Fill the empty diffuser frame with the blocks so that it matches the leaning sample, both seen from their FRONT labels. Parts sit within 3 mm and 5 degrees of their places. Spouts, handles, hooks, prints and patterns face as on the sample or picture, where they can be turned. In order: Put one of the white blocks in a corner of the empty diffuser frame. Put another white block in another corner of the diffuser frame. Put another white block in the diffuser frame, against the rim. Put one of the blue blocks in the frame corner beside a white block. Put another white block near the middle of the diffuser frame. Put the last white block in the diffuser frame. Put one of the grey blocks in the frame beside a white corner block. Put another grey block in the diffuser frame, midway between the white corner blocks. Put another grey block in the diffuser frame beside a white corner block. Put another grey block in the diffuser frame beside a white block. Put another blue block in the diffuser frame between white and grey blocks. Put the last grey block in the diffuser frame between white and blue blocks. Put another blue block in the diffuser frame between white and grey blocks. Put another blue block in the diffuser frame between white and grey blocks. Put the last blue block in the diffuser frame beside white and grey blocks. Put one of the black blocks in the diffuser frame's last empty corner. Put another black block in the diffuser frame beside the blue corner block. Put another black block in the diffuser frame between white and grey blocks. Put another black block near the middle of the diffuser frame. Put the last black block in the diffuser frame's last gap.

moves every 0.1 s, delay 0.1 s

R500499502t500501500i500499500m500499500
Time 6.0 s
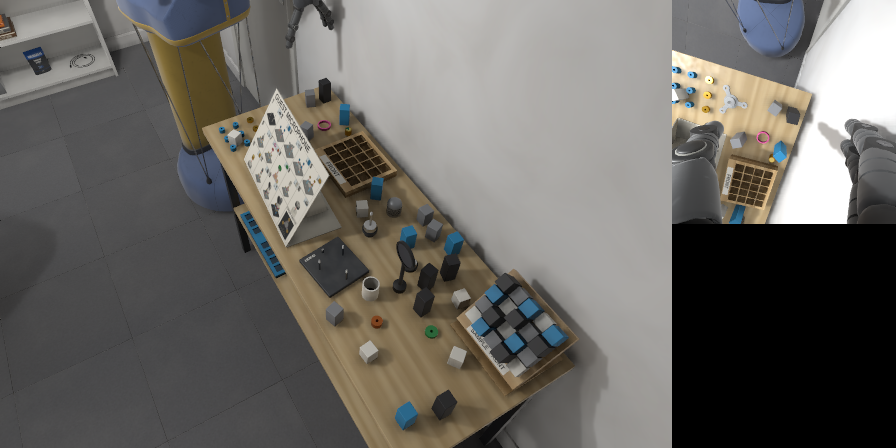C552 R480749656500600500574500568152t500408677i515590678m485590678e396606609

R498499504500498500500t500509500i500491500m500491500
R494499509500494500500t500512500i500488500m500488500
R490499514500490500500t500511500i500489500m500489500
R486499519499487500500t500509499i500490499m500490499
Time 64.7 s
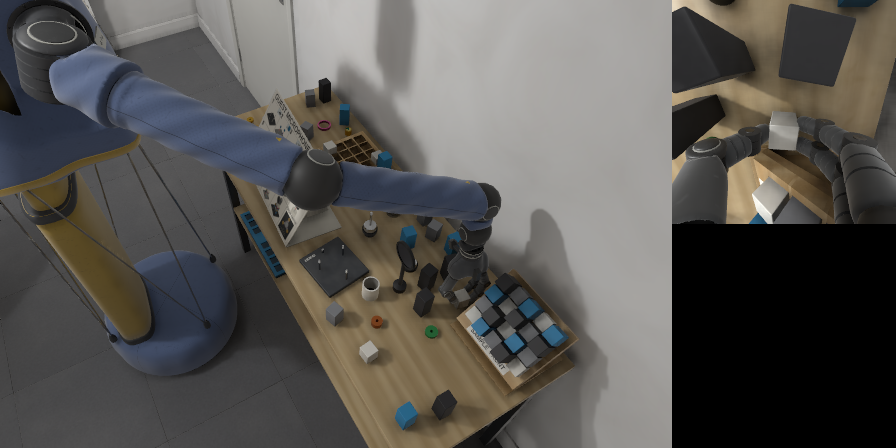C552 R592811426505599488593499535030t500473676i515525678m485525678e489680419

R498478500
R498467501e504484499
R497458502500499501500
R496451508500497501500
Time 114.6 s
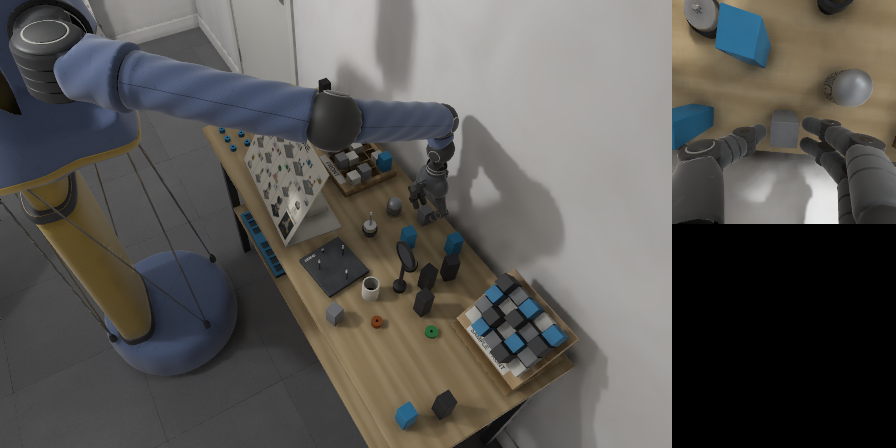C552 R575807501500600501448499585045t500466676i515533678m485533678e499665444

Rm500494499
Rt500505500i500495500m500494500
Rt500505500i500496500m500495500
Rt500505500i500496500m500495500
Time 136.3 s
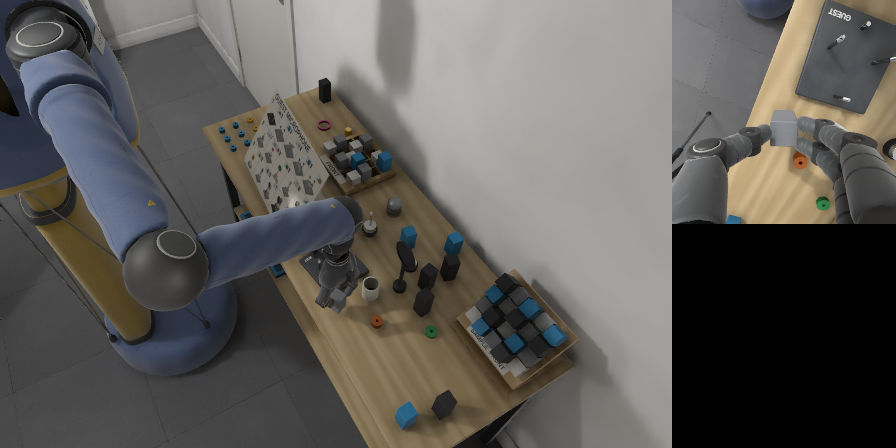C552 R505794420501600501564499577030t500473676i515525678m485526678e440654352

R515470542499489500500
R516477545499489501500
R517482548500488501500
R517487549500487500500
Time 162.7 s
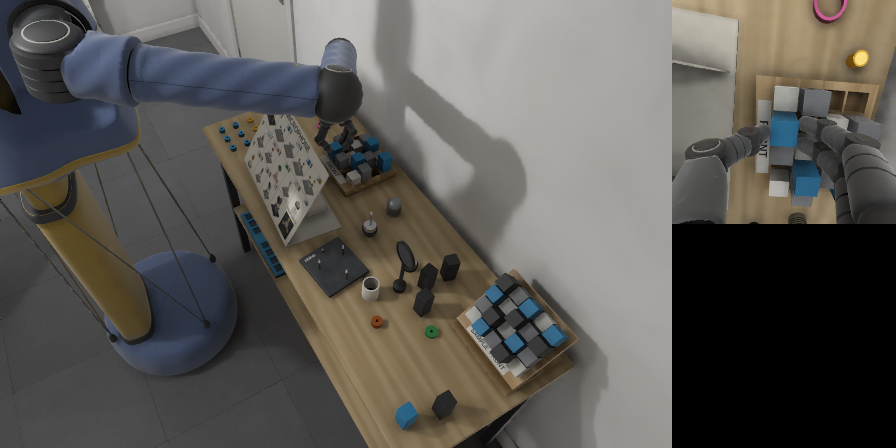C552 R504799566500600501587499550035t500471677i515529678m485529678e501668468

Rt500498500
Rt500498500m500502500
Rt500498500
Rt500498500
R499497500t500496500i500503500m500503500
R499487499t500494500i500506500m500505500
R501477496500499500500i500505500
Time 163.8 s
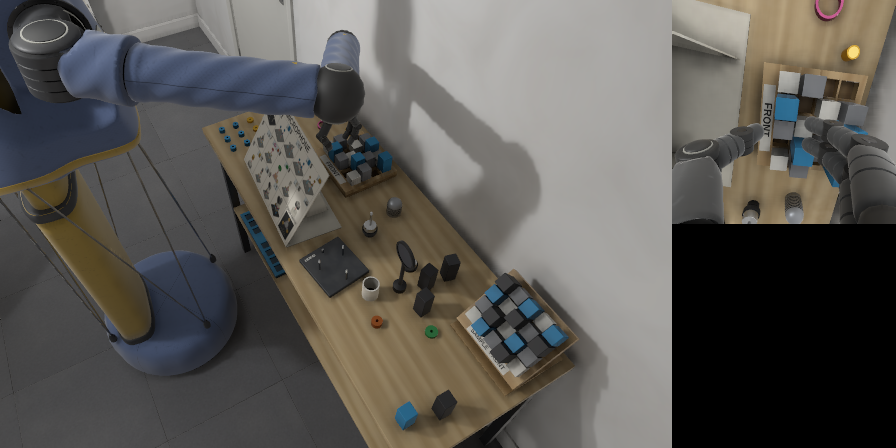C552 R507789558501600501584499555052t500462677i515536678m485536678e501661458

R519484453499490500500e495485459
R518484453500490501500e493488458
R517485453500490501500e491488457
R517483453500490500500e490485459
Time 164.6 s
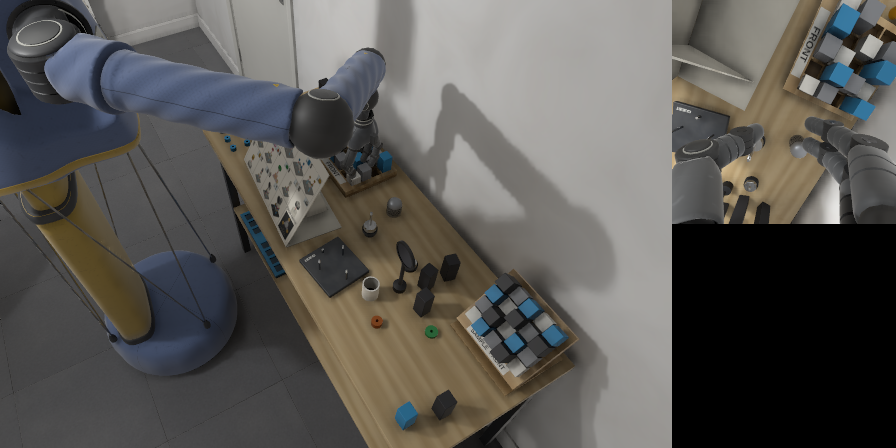C552 R523775515500600502562499578052t500462677i515536678m485536678e493647419

R511484451499489500500e483488462
R509484450499490500500e481492462
R508484450499490500500e480492463
R507484450499490500500e479494464
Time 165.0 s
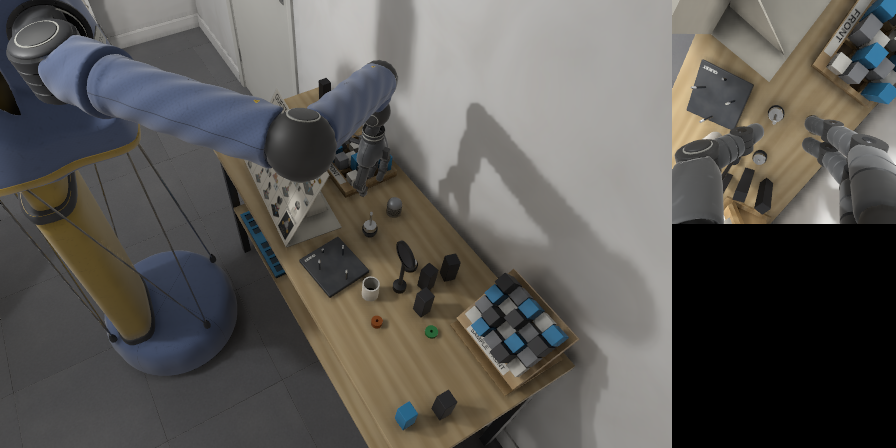C552 R528769493500600501549499587052t500462677i515536678m485536678e485643402

R507483450500490500500e478494466
R506485450499490500500
R505485449499490500500
R505484450499490500500
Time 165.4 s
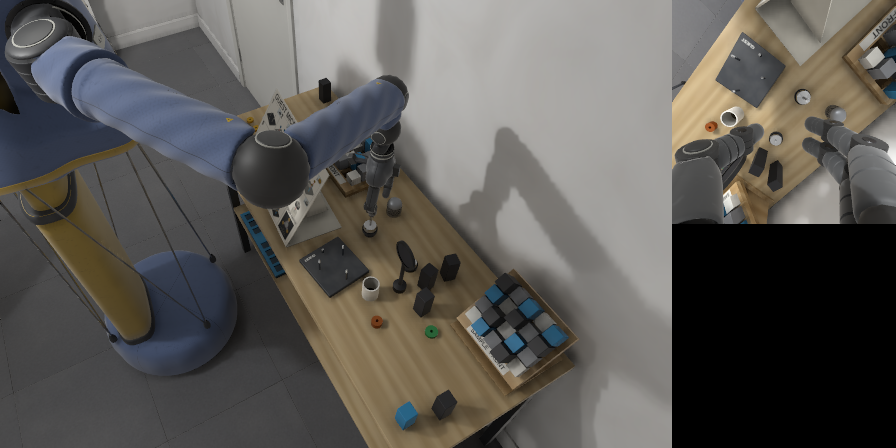C552 R532762470500600502534499594052t500462677i515536678m485536678e475640385

R505485450499490500500
R505489449499489500500e476499473
R505493448499489500500e478500477
R505496448499490500500e478505477
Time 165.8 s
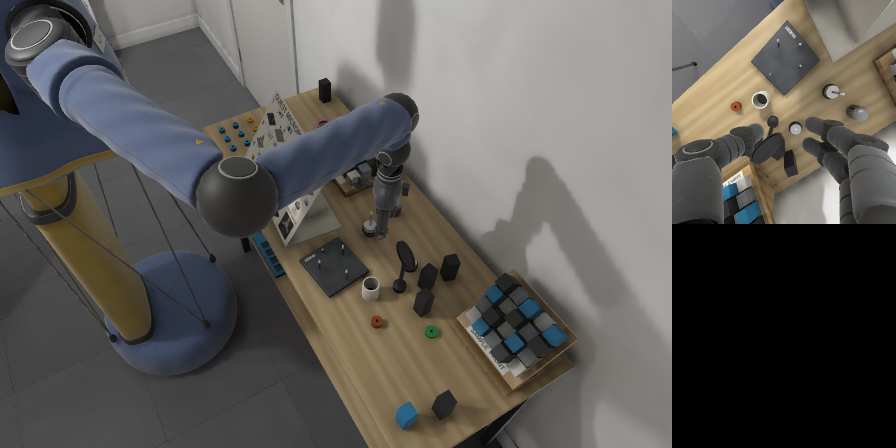C552 R535757447500600502518499598052t500462677i515536678m485536678e463639372

R505498448499490499500e480504481
R505500448499489499500
R505505449499489500500
R505512451499490500500
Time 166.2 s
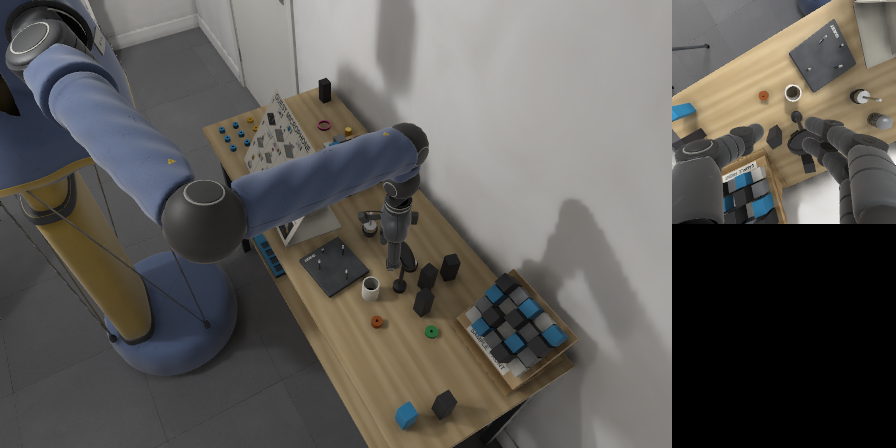C552 R537757423500600501502499600052t500462677i515536678m485536678e453641362

R505518453499491499500
R504522454499491499500
R504523453499490500500e495505495
R504523454500490499500e497504499
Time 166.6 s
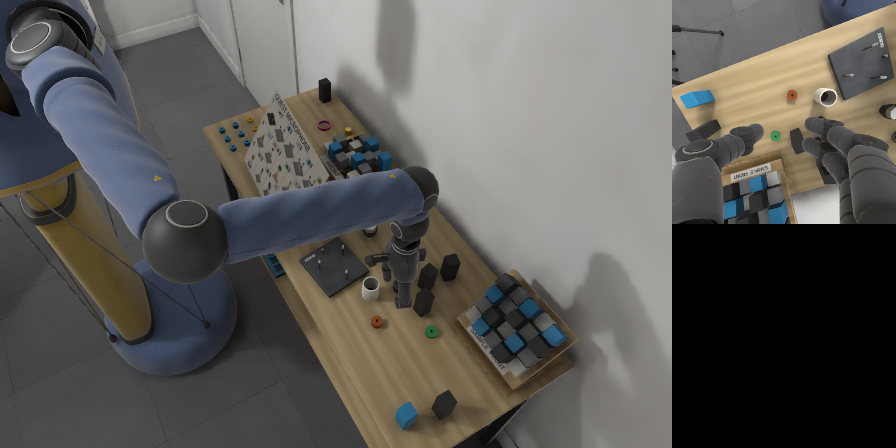C552 R540765401500600501487499599052t500462677i515536678m485536678e447645357

R504523455500491499500
R503524454499491499500
R504523454499490499500
R504523454499490499500
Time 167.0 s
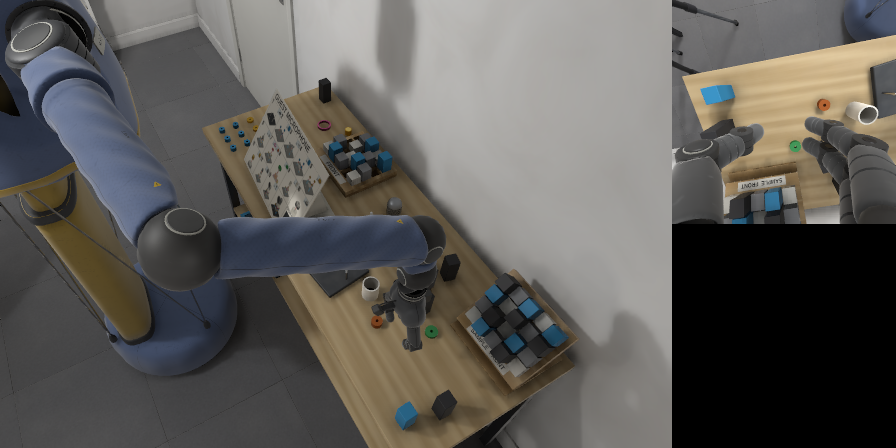C552 R542776381499600501472498596052t500462677i515536678m485536678e445647356

R504523454499491499500
R504523454499491499500e513506510
R504522457500491499500e517507512
R504519461500492499500
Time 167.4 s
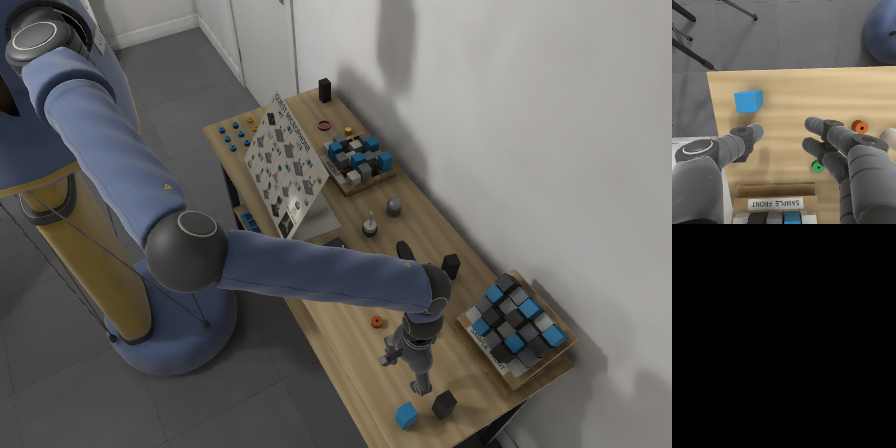C552 R545788359499600501458499591052t500462677i515536678m485536678e448650357

R502515468499494499500
R501511477499495499500e512515510
R499505489
R498500497
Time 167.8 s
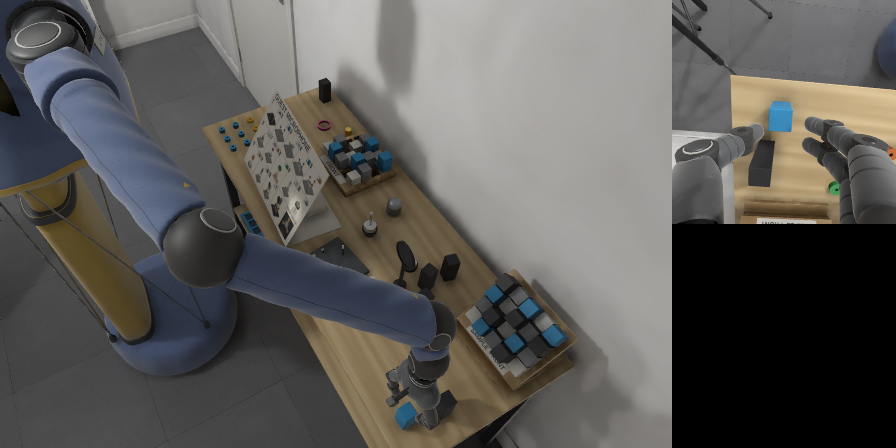C552 R547796345499600501448498586052t500462677i515536678m485536678e452654361

hold
hold
hold
hold
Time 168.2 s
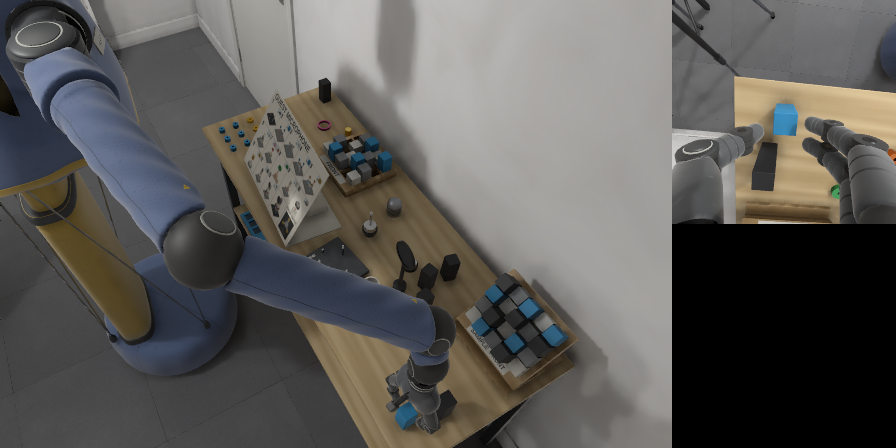C552 R547796344500600501448499585052t500462677i515536678m485536678e451654360

R496504501
R494509500t500503500i500497500m500497500
R495511500t500505499i500496499m500496499e507513507
R498510501t500503500i500497500m500498500e507515508
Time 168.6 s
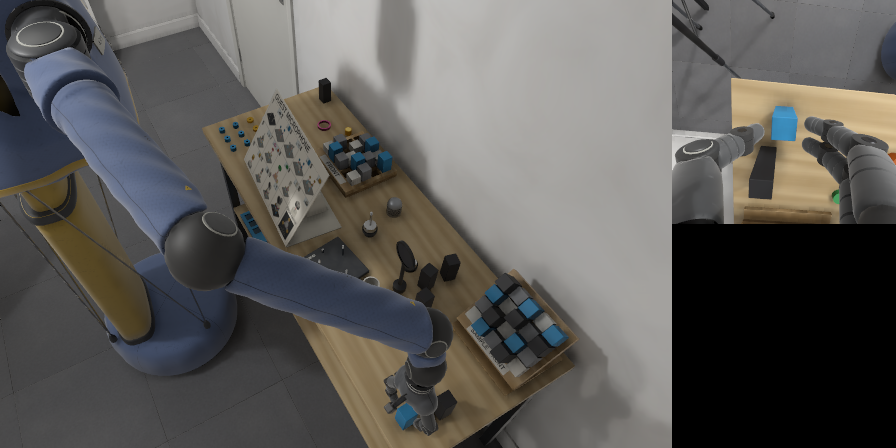C552 R546799343500600501448499586050t500463677i515535678m485535678e452655361

R499508501t500506499i500496499m500495499e508512509
R499505501t500499500i500500501m500500501e507511508
Rt500499500i500501500m500501500
Rm500502500
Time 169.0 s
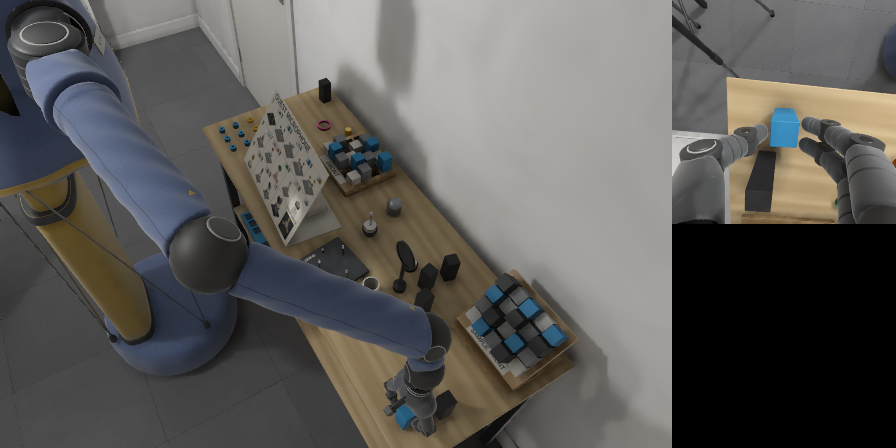C552 R546804343500600501448499586043t500467676i515532678m485532678e452659361

hold
Rt500503500i500496500m500495500
Rt500504500m500495500
Ri500496500
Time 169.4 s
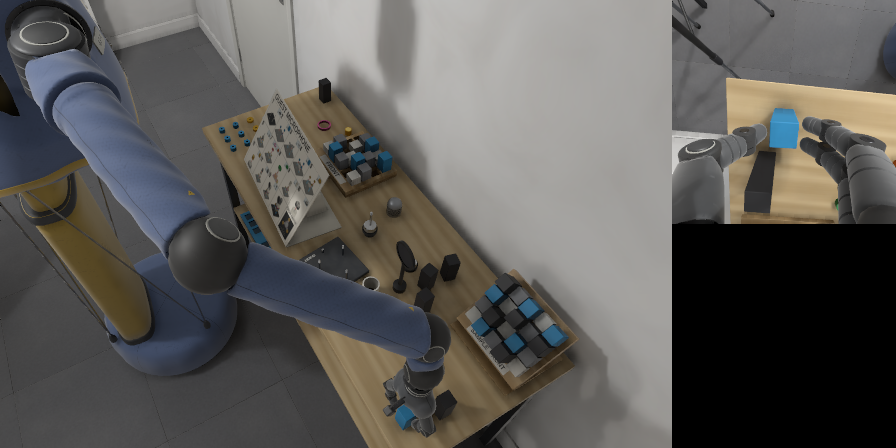C552 R546803344500600501448499586042t500467676i515532678m485532678e452659361

Rt500504500i500495500m500495500
Rt500504500m500495500
Rt500504500i500496500m500495500
Rt500499500i500501500m500499500
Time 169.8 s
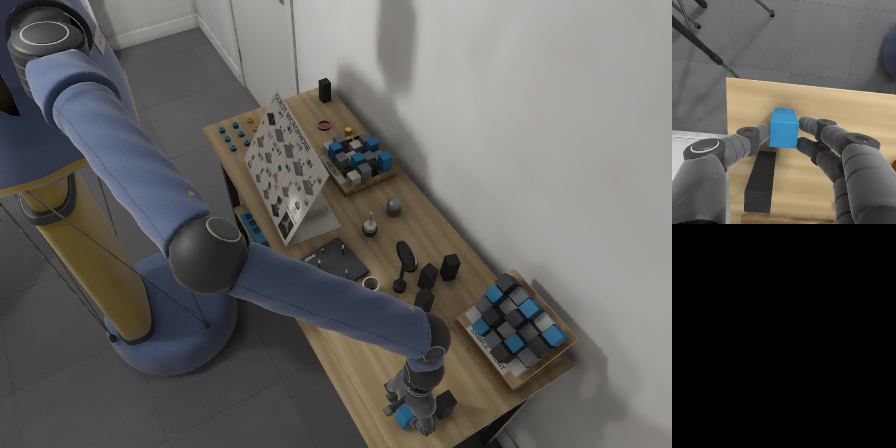C552 R546803344500600501448499586034t500471676i515527678m485527678e452659361

Rt500508498i500494498m500494498
Rt500517494i500487496m500487496
Rt500525491i500482494m500482494
R498496501t500523491
R496489505t500523491i500482494m500481493
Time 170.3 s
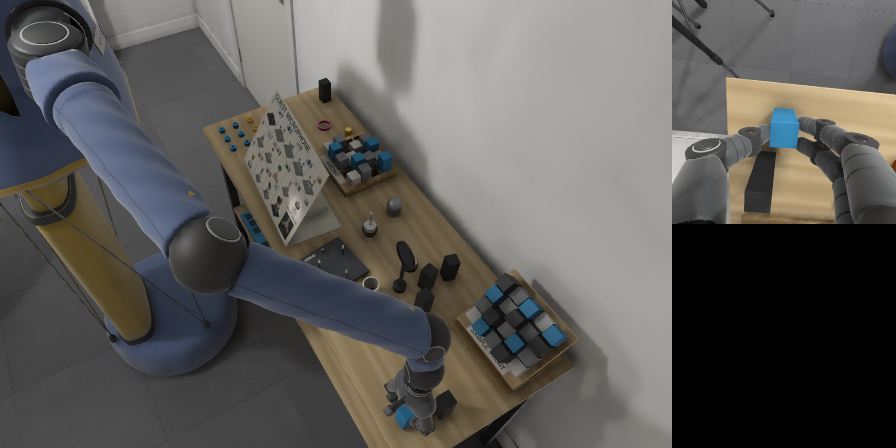C552 R546803344500600501448499586030t500473676i515526677m485526678e452659361

R494481512
R491474522
R488470532
R485470539
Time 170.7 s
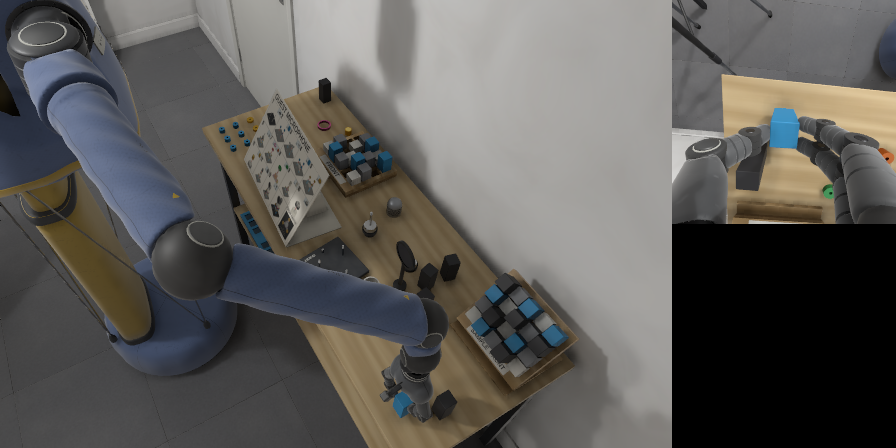C552 R543795351500600501448500586030t500473676i515526677m485525678e447656357

R483473544
R483477548
R483480549
R484481551
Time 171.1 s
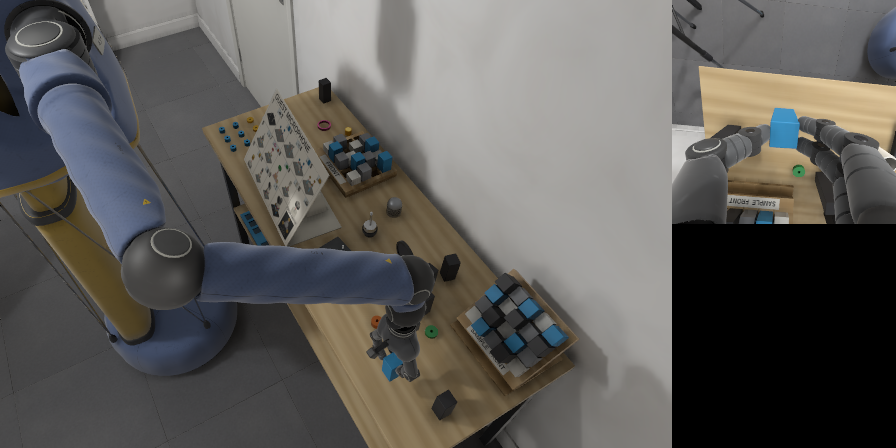C552 R537784370501600500448500585030t500473676i515526677m485525678e439653351

R484481551
R485482551e506496503
R486482551e510495506
R488481552e512496508
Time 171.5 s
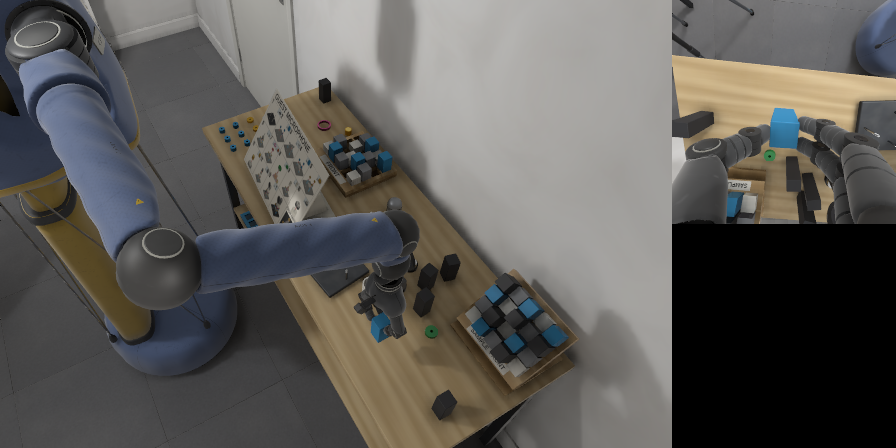C552 R531777393501600500448500585030t500473676i515526677m485525678e438651350

R489482552e514497510
R490482552e517497511
R491482552501501501500e518496513
R492482551e520495516
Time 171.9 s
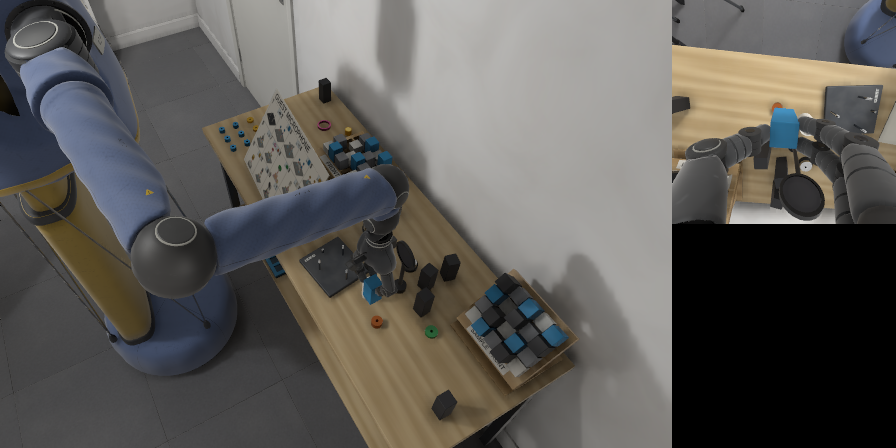C552 R526769415500600500448500586030t500473676i515526677m485525678e443649354

R493481552
R494481552500500500500
R495482552
R495482552
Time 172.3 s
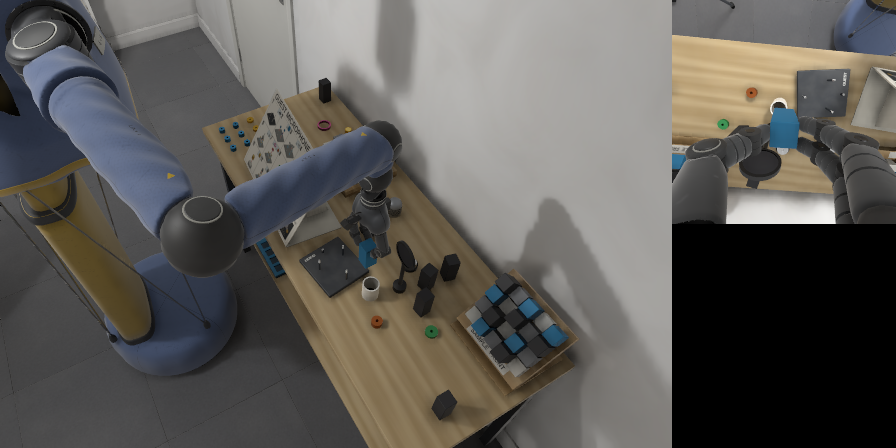C552 R524762438501600500449500586030t500473676i515526677m485525678e452647361

R495482552e527492527
R496481553e528484529
R496481553e529475534
R496482552e527472535
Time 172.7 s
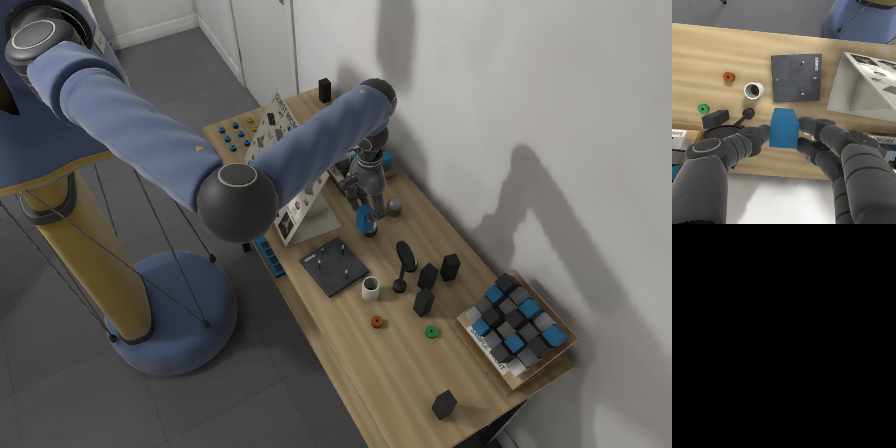C552 R523754461500600500449500586030t500473676i515526677m485525678e464642373

R496482551e525480535
R495487552
R495495553e525490538
R496504552501501500500e525486544
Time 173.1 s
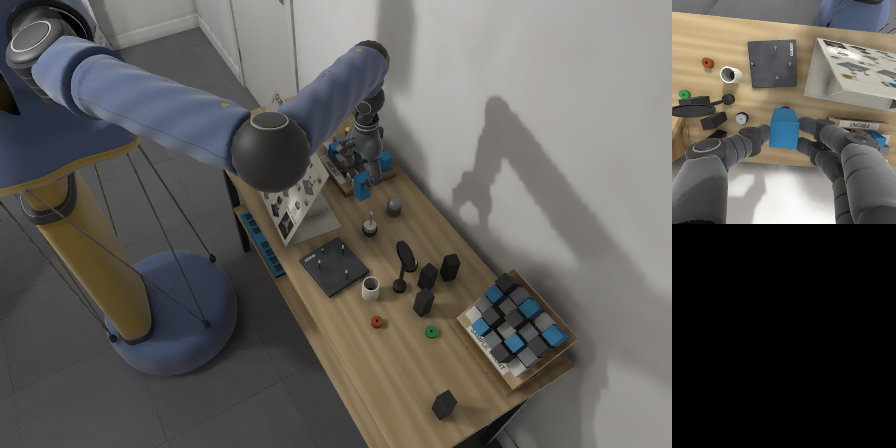C552 R521749485500600500449500586030t500473676i515526677m485525678e476633389

R497510552e524492545
R495514552
R495516552
R496515551
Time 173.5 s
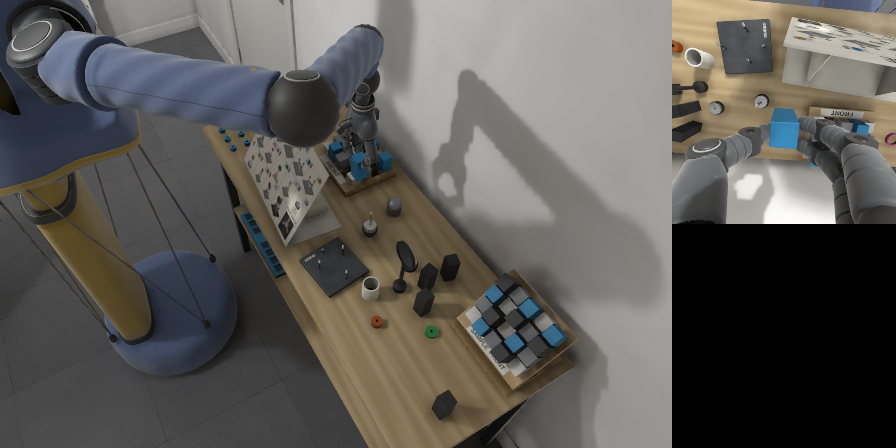C552 R521754508500600500450500587030t500473676i515526677m485525678e488629410

R495515551e518509547
R495515552e516509548
R495514552e514512547
R495515551e512513547
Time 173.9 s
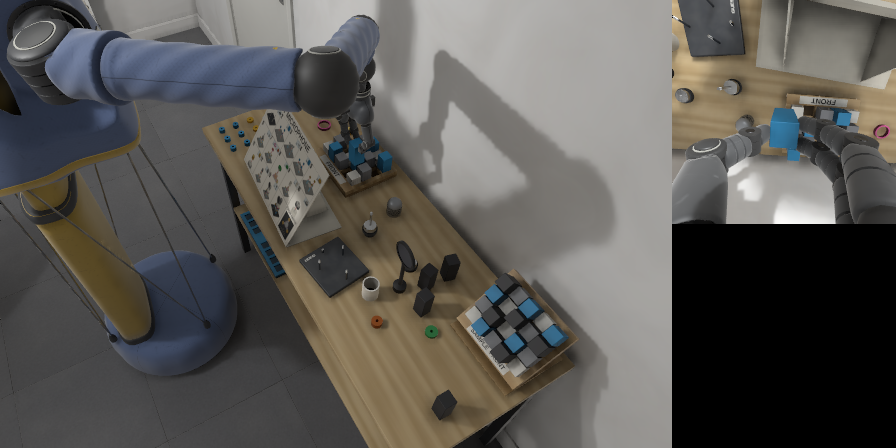C552 R519762531500600500450500587030t500473676i515526677m485525678e496633432

R496514552e510512549
R496515552500501500500
R496515552
R495515552
